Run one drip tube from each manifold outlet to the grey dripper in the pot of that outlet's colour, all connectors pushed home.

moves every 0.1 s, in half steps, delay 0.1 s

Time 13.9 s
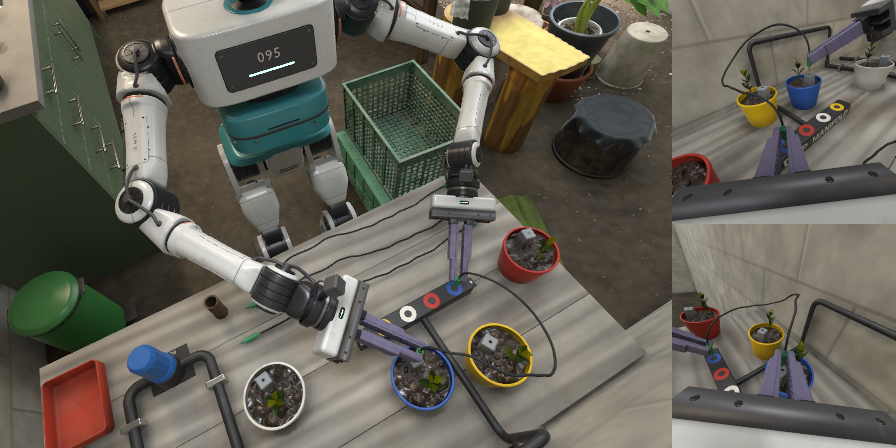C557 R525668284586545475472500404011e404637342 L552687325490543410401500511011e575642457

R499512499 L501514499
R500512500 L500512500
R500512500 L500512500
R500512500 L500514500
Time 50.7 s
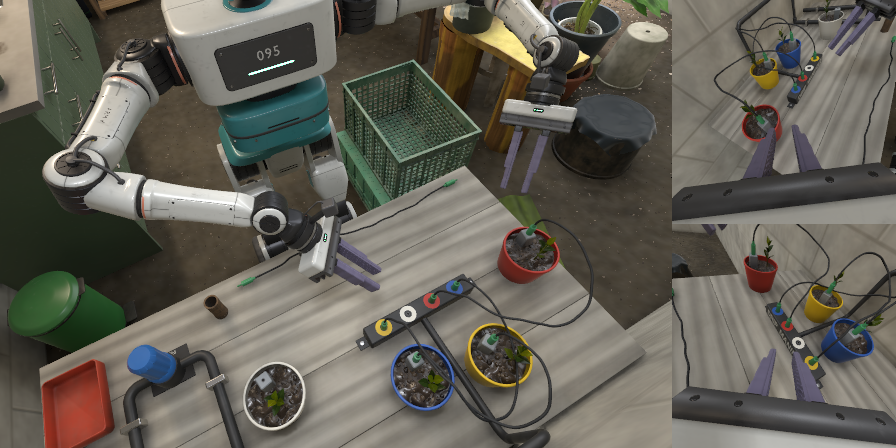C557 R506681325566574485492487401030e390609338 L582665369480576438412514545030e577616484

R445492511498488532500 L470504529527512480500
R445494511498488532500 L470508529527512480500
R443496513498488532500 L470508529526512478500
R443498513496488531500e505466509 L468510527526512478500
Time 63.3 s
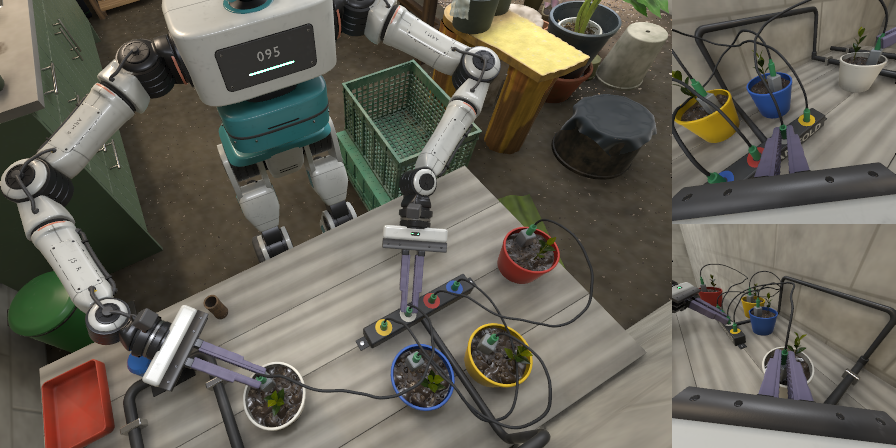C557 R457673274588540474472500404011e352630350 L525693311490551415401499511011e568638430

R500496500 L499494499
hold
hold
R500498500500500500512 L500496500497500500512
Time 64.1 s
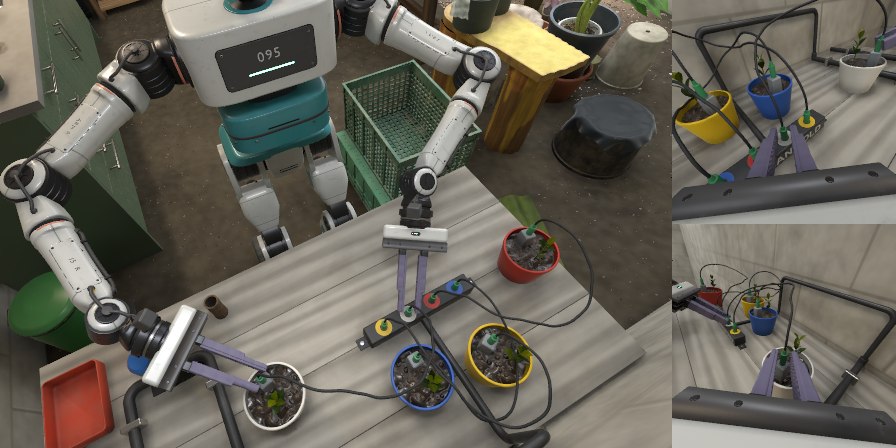C557 R457673274588540474472500404023e352629350 L525692310490551415401499511023e568638430

hold
hold
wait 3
L500504500
hold
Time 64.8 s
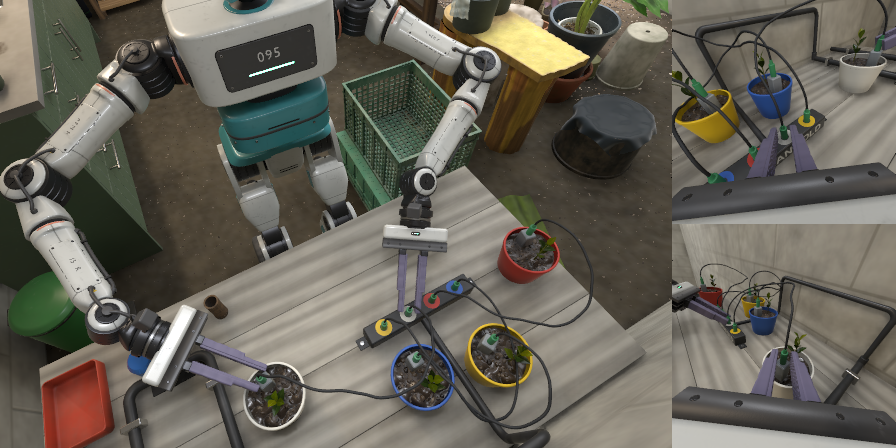C557 R456673275588540474472500404023e352629350 L525692311490552415401499510023e568638431

hold
hold
R491496503e494488500 L503496511
R477492505e483486508 L504490524
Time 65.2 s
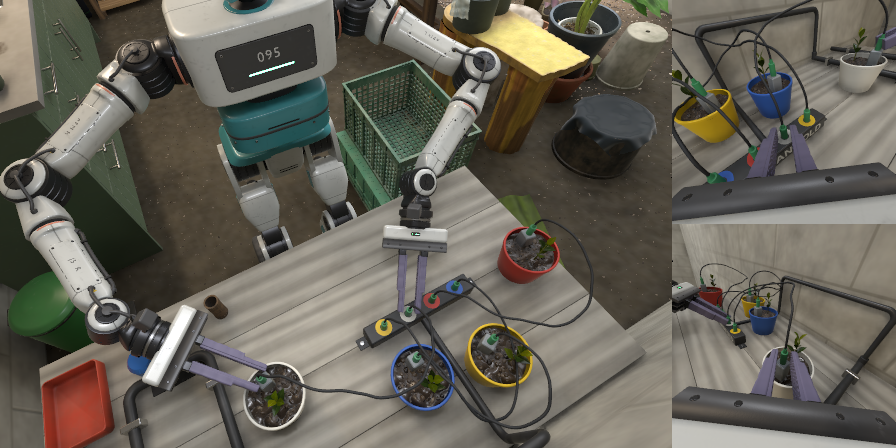C557 R456673275588540474472500404023e352628350 L526692311490552415401499510023e569638431

R457484510501500501500 L507478543
R442482514503500506500 L513468557499502499500e528476553
R430480514503500509500 L518464568e531470564
R425480514503500509500 L522458570499500499500e529468572
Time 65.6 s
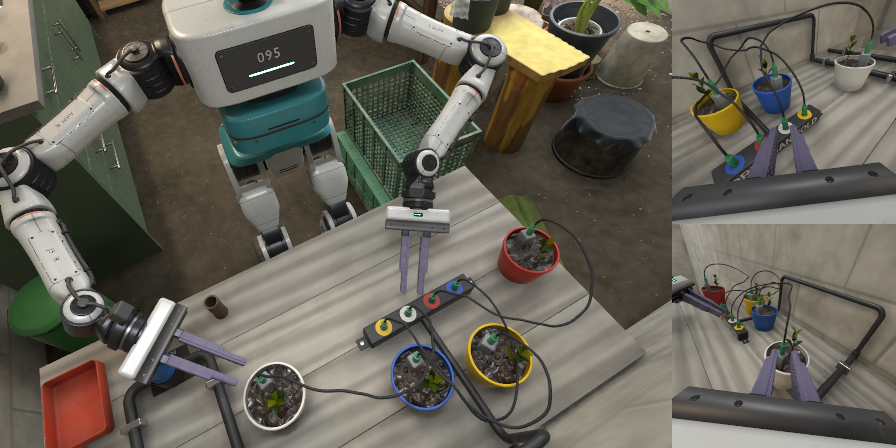C557 R444669277586543474472500404023e344624355 L528686323490551415401500511023e574634442

R422482511503500509500 L524456569e525466573
R425484508503500509500 L524456566e521464574
R436488505504498507500 L521462557500502500500
R448492506503498506500 L517468544
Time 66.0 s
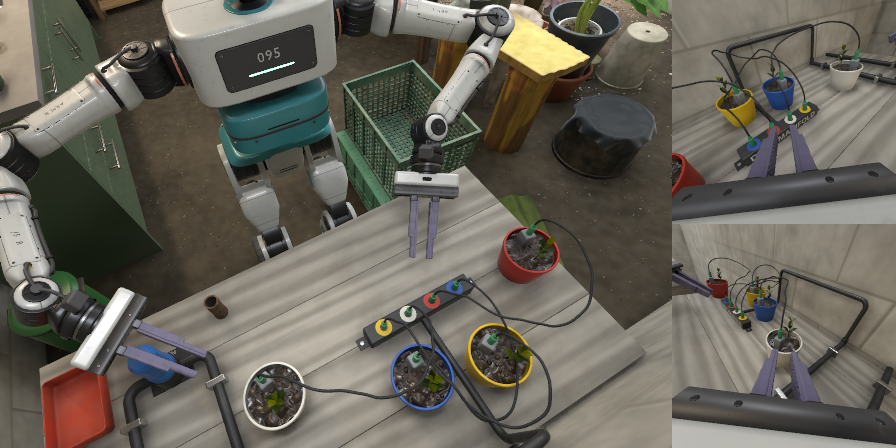C557 R428666279584549476472500404023e336620361 L533676338491550414401500511023e579627458

R463494502 L513478529
R476496501 L508486517
L504494507
L501498501
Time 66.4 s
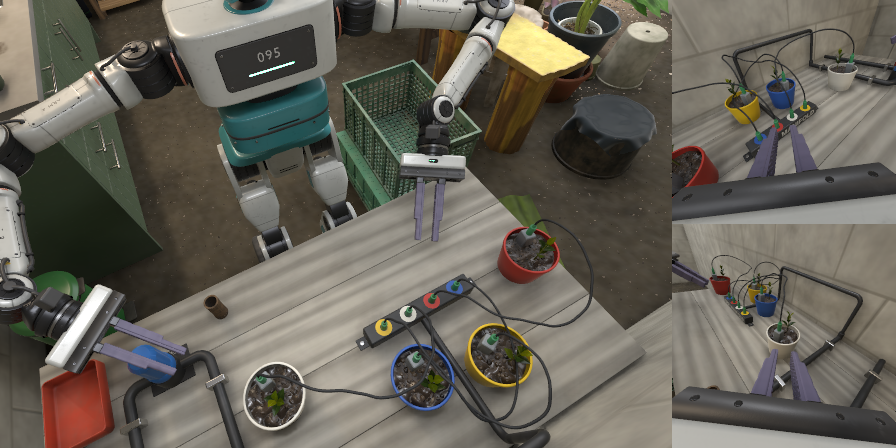C557 R422665280583550476472500404023e334620363 L535673342490550414401500512023e579624464

hold
hold
hold
hold
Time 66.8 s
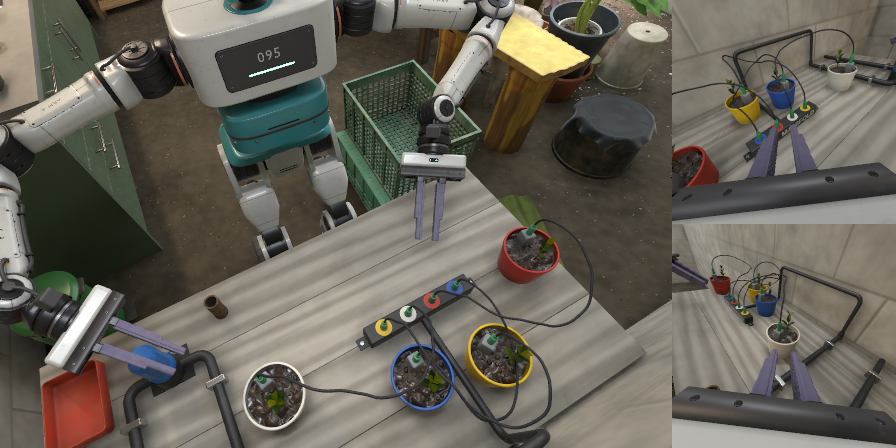C557 R422665280583550476472500404023e334620363 L535673342490550414401500512023e579624464

hold
hold
hold
hold
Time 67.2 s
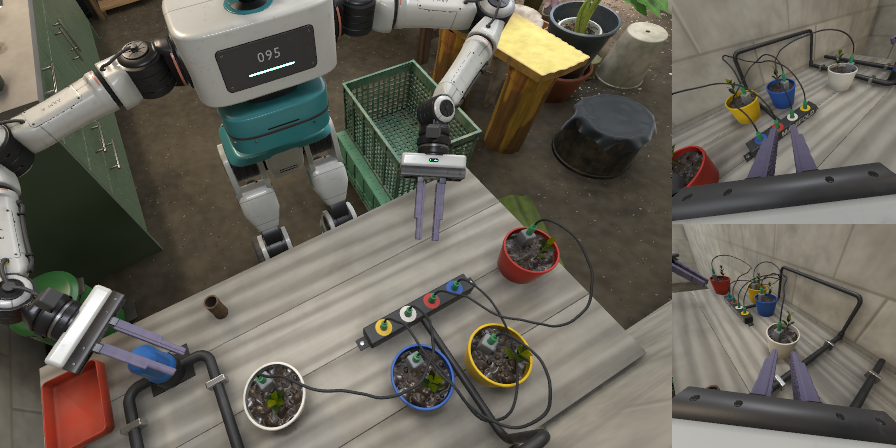C557 R422665280583550476472500404023e334620363 L535673342490550414401500512023e579624464

done
